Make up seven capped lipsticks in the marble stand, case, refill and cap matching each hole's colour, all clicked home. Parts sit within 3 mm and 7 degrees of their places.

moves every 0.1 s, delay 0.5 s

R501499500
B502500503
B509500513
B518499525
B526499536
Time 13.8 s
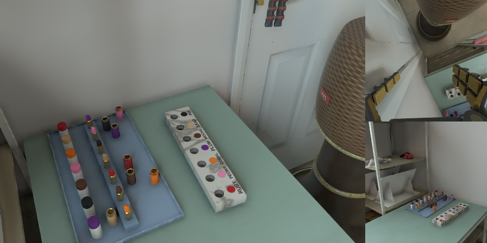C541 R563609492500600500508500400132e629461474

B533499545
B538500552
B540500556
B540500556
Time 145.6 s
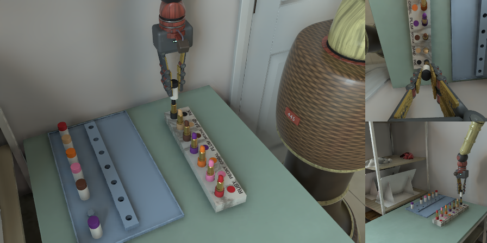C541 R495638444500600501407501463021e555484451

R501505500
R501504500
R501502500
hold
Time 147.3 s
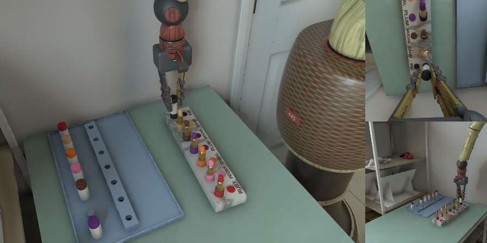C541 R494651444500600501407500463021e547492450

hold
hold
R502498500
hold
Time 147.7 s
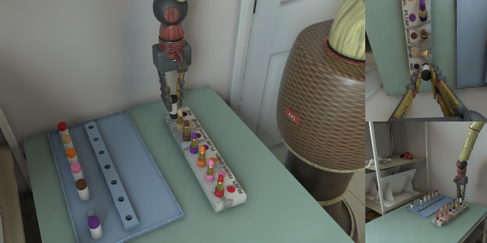C541 R494651444500600500407501463021e547492450

hold
hold
hold
R501488500
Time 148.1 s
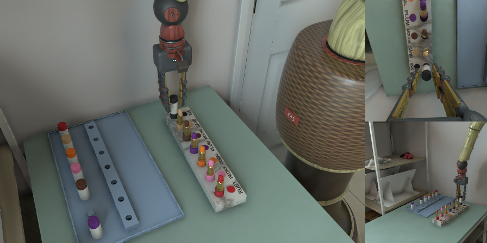C541 R495651444500600500407500463034e547492450

R501477500
R500469500
R498470499
R485478494
R471487488
R458494482
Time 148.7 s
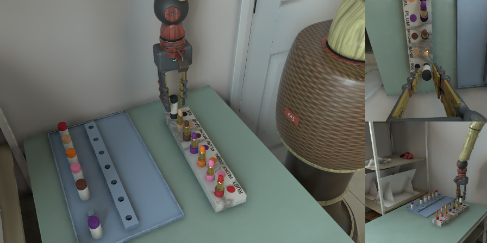C541 R495650444501600500407501463034e548491450

R452497479
R450498479
R451499480500500501500
R451501479
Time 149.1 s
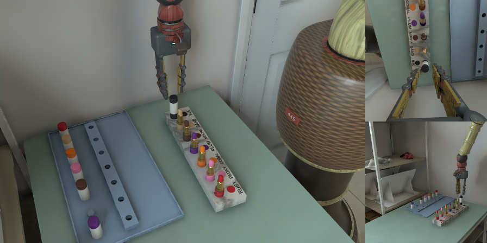C541 R492638443500600500407500463034e554485450

R451502479
R450504479
R450506479
R451508479
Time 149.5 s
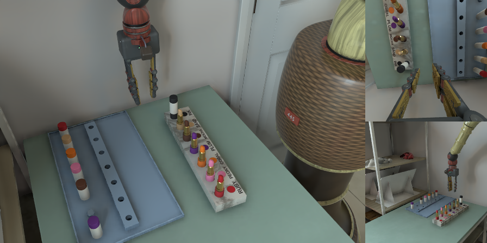C541 R472637435501600500407501463034e544492446

R452510480
R456513482
R464516485
R478517491
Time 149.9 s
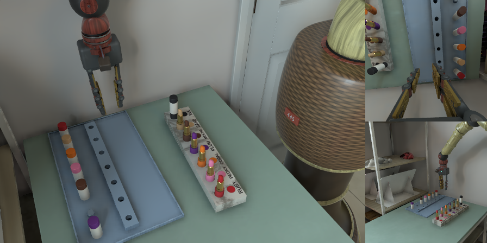C541 R451638426501600501407501463034e532505441

R492516496
R500509499
hold
hold
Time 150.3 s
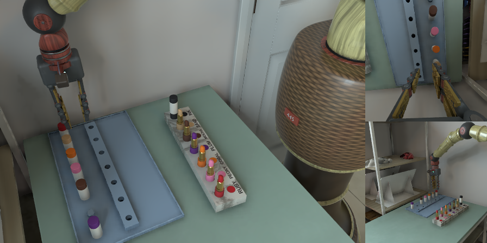C541 R430643417501600501407502463034e520524436

hold
R500510500
R499521500500500500465
R501525500
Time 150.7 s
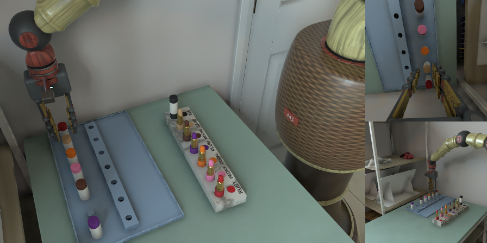C541 R424650414501600500407501463034e516534435

R501520500
R502510500
hold
hold
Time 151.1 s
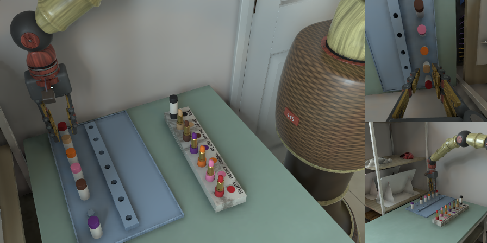C541 R424651414500600500407500463034e516535435

hold
hold
hold
hold
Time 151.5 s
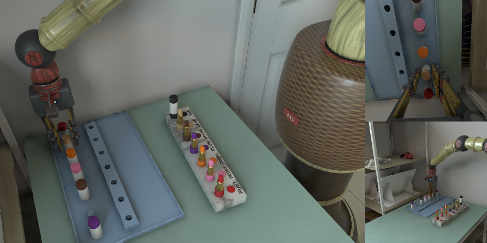C541 R423661414501600500407501463029e514541434

hold
hold
hold
hold
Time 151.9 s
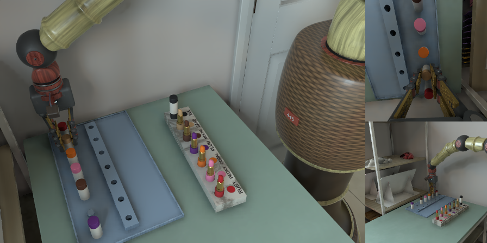C541 R423661414500600500407500463021e514541434

hold
R502487500
R505477501
R516468503
R531468507
R542470509
R549476511
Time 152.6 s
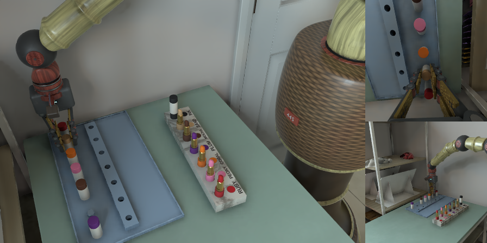C541 R423660414500600500407501463021e514541434

R552482512
R552485512
R552487512
R553488512
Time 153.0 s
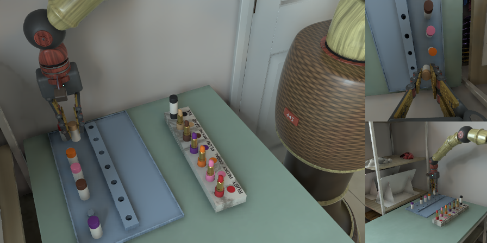C541 R434647416499600500407499463021e522521436

R554489512
R554490513
R553491513
R553493512
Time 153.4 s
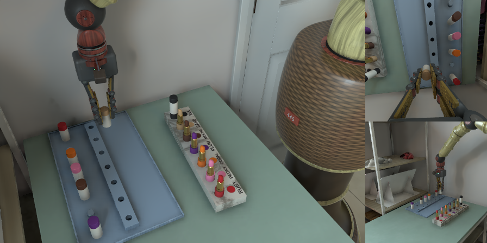C541 R453641421499600500407499463021e532507438

R550495511
R544496511
R533498508
R522500505
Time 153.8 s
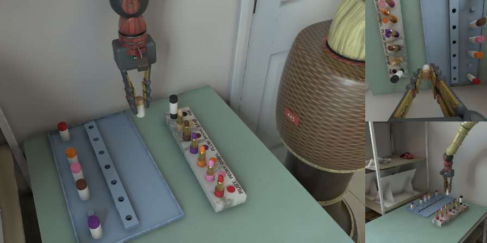C541 R476637427499600500407499463021e545493442

R510501503
R503500501
hold
hold
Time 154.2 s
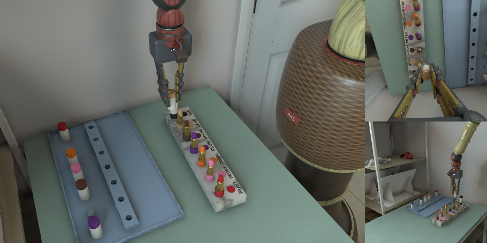C541 R496636431499600500407500463021e557484444

hold
R501498501
hold
R500499501
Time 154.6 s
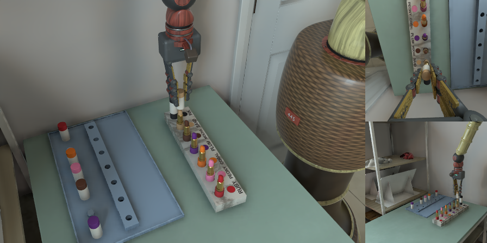C541 R499636432500600500407500463021e559482445

hold
hold
R501498501
hold
R501501501
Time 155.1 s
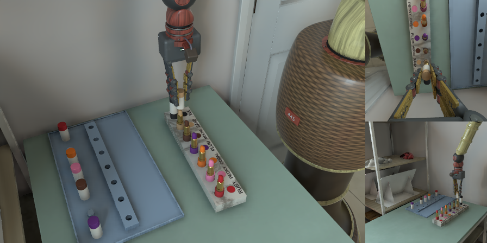C541 R499636432500600500407500463021e559482445

R501505501
R501511501
R501517500
R501519500
R501518500
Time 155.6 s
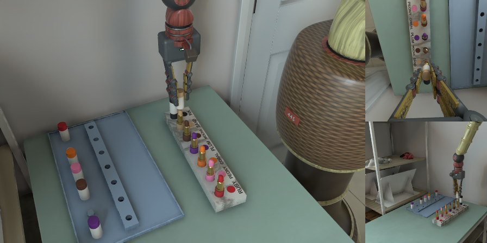C541 R499636433500600500407500463021e559482445

R501513501
R502509501
R501506500
R501505500
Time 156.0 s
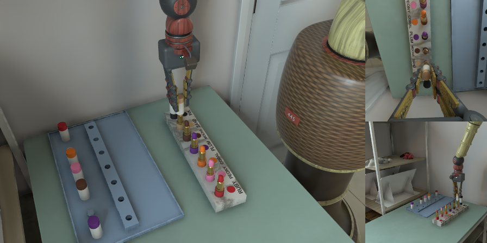C541 R499643433501600500407501463021e556485444

R501503500
hold
hold
hold
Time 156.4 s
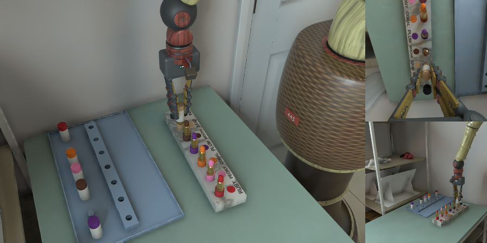C541 R499649433500600500407501463021e552489444

R500502501
R500505501
R501508501
R501510501
R502511501
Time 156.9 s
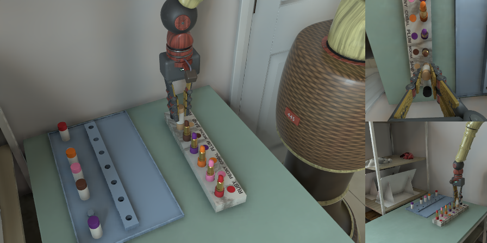C541 R499650433500600500407500463021e551491443

hold
hold
R502505501500500500513
R503500501
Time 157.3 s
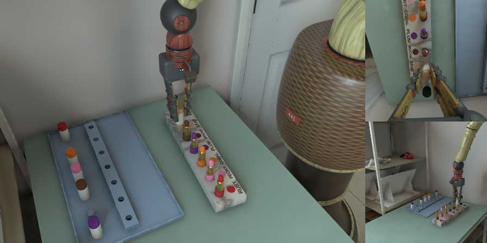C541 R499651433500600500407500463021e550491443

R503499501
hold
hold
hold
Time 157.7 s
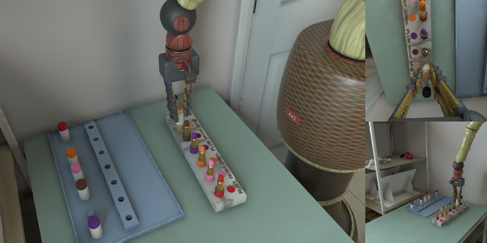C541 R499651432500600500407501463021e550492443

hold
hold
hold
hold
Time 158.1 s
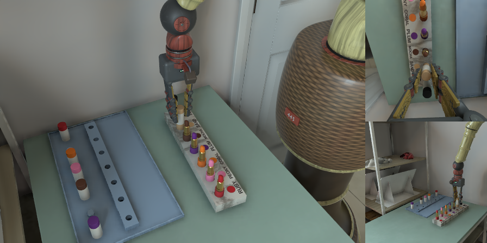C541 R499651433501600500407501463031e550491443

hold
R501487500
R500475500
R498467499
R497468496
R485474485
R472482473
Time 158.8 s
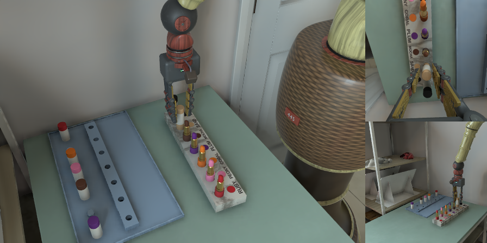C541 R499651433500600500407501463034e551491443

R463490465
R460494461
R460497461
R460498461
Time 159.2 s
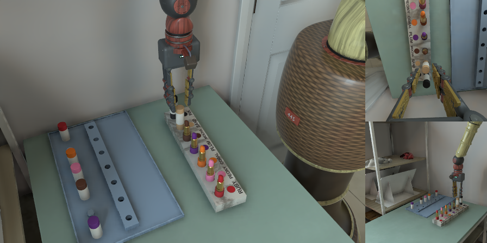C541 R499639432500600500407500463034e557484444

R460500461
R460503461
R460506461
R460507462
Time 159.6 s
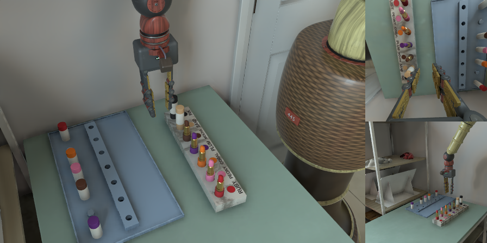C541 R484634418501600501407501463034e552488438

R461510462
R462513464
R466519468
R472523474
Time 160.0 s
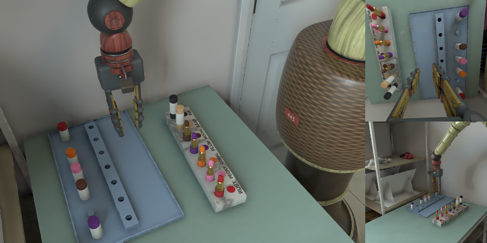C541 R467635401501600501407502463034e542498429

R483523485
R493518495
R499509501499500502500
R502502502
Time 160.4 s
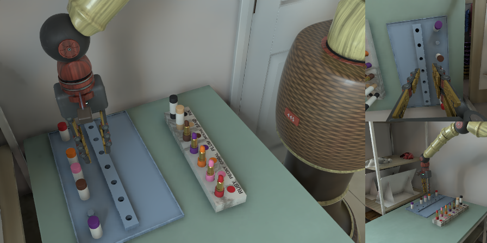C541 R450640384501600501407502463034e531515419

hold
hold
hold
hold
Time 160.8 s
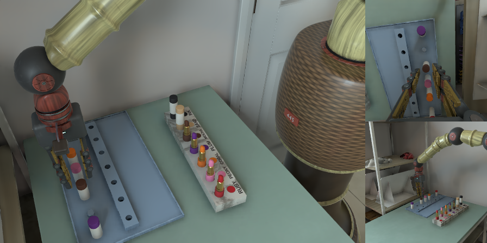C541 R441649376501600501407502463034e525529414

R500498501
R500498502
hold
hold
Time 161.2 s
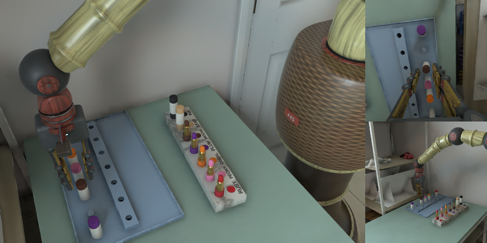C541 R442650376500600501407500463034e525529414

hold
R502509501
R502520502500500500465
R502525502
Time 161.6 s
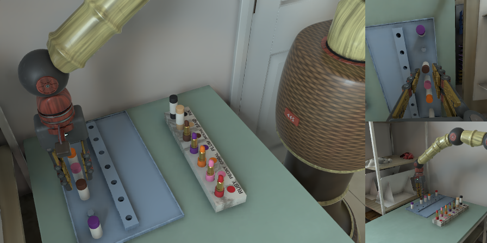C541 R441650376500600500407500463034e525529414

R500519501
R501510501
hold
hold
hold
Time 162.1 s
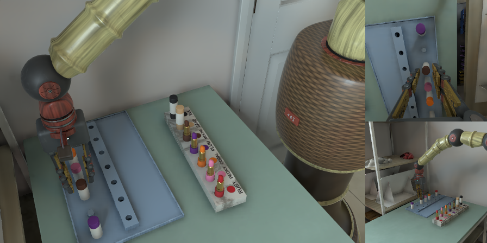C541 R442655376500600501407500463034e524532414

hold
hold
hold
hold
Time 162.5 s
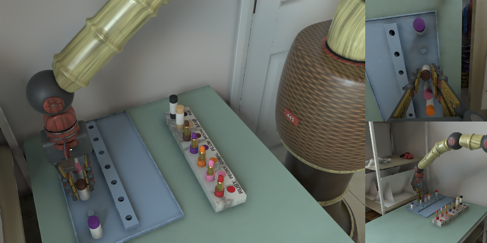C541 R442661376500600501407500463022e524536414

hold
hold
R502498502
hold
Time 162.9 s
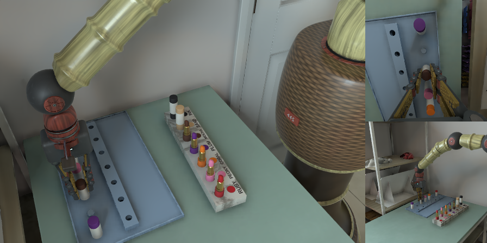C541 R442661376500600501407500463021e523536414

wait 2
R501488501
R503477503
R513469509
R525469518
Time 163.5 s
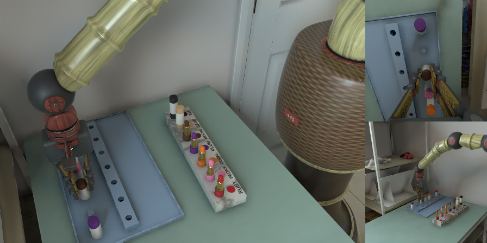C541 R442661376500600501407500463021e524535414

R534471525
R539475529
R542482531
R542485531
